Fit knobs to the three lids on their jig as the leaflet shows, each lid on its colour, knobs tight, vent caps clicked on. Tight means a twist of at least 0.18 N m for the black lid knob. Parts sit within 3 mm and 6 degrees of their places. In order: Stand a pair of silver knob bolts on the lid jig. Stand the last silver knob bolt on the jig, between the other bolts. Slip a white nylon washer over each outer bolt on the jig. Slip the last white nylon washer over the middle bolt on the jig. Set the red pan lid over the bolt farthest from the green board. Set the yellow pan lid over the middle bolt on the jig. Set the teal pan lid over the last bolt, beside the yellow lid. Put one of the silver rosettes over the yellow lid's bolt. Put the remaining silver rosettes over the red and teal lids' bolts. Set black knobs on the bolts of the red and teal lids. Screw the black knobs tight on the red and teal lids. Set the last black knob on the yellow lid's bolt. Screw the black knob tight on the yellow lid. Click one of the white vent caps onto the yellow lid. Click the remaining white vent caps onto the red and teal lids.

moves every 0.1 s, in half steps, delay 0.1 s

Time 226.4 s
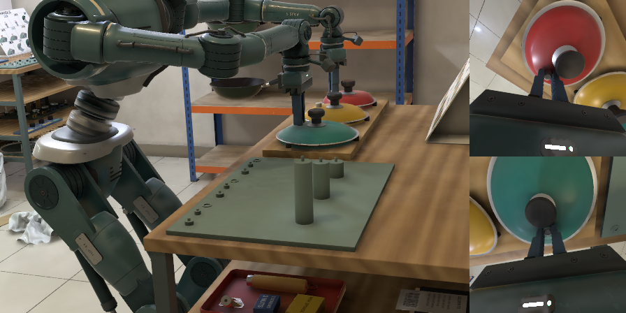C516 R529601666501600500466500406015e486549605 L562602759501600500518500402015e492539780

hold
R500508500 L502510499
R500502500501500502511 L502502499501502502511
R500500500
L501500498
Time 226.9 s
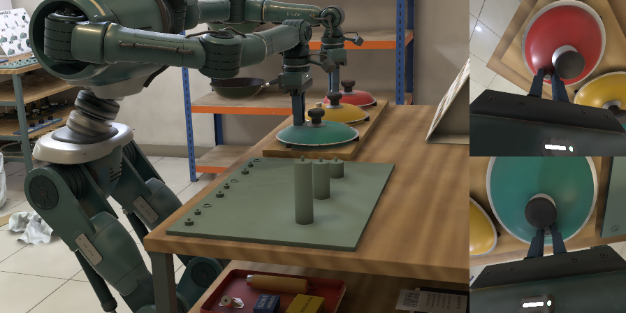C516 R529602666500600500466500406026e486549604 L563603758499600500517500401026e492539780

hold
L500498500
hold
R500498500 L498498501
R498488501 L496486501
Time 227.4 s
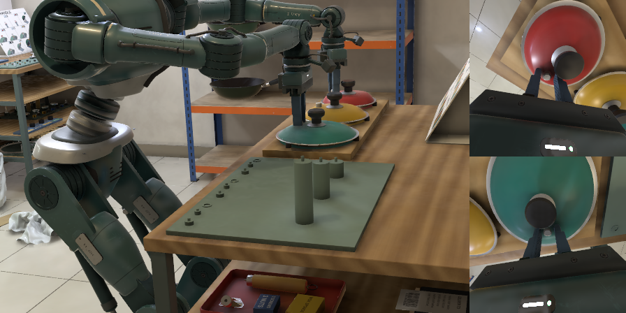C516 R529601666500600500466500406026e486549604 L563602758500600500517500401026e492539780

R494474502 L494472502
R481456506e503488497 L481456508
R466444512 L465444515
R444440523e504466493 L442436524
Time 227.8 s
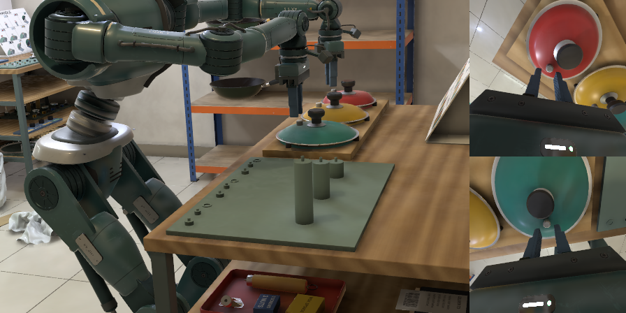C516 R525593668500600500466500406026e486546603 L559594760500600500517500401026e487537783

R427442528500500500534e504458493 L427438528500500500534
R428458526e502462493 L428454526
R440474522e501466498 L440470522
R461492516e501480502 L462490513
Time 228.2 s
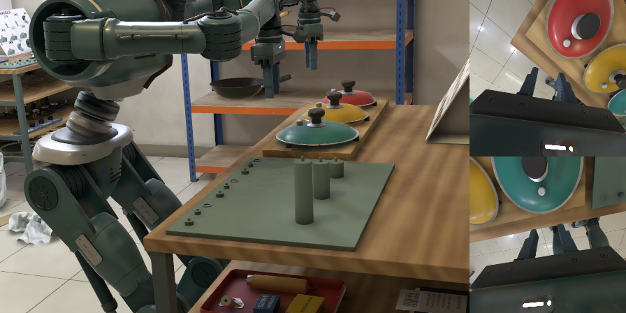C516 R511583673501600500466500406049e487538602 L544583765500600500517500401048e473535789

R480504508e501492502 L480504508e480500508
R492508502 L492508502e493506504
L498504501
hold
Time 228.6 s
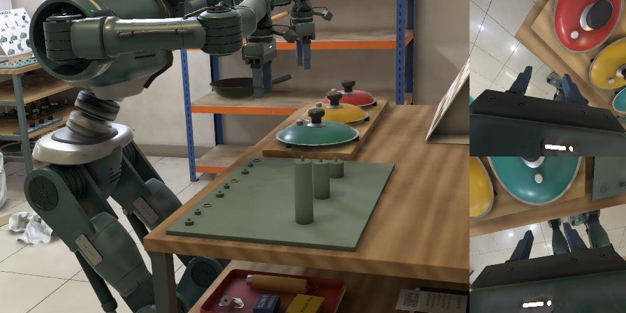C516 R508584674500600500466500406060e487537602 L542584766500600500517500401060e471535789

hold
hold
hold
hold
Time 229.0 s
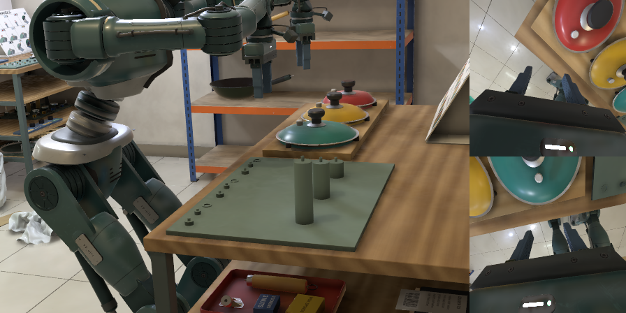C516 R508584674500600500466500406060e487537602 L542584766500600500517500401060e471535789

hold
hold
hold
hold
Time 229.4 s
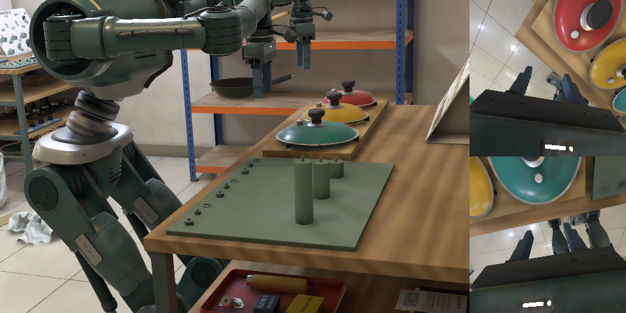C516 R508584674500600500466500406060e487537602 L542584766500600500517500401060e471535789

done
